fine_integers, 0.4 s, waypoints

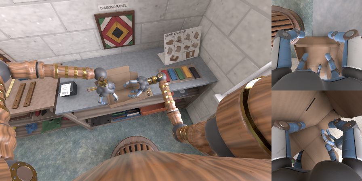R 589 -68 893, 10 91 -41, -1 41 91, 109, tips 0 -64 178, 65 0 179, 0 65 179, -66 0 179. L 550 112 897, 0 4 -100, 65 76 3, 109, tips 0 64 179, 64 0 179, 0 -64 179, -64 0 179. Base. Camera 98 -14 1693, 49 -11 -86, -22 -97 0
58872,-6817,89287,684,25643,16558,10897,0,-6358,17822,6549,-18,17894,-1,6498,17854,-6564,11,17853,55020,11151,89709,-10885,-29302,-555,10913,0,6442,17880,6436,-19,17857,2,-6431,17892,-6415,11,17886,0,0,0

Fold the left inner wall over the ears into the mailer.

58766,-6674,88220,445,25377,17063,13515,0,-8947,17771,6508,-5,17890,-1,6499,17862,-6264,111,17953,55114,11216,85715,-10895,-29328,-540,10980,0,6520,17879,6430,-19,17852,9,-6444,17897,-6438,10,17893,-6,8,3
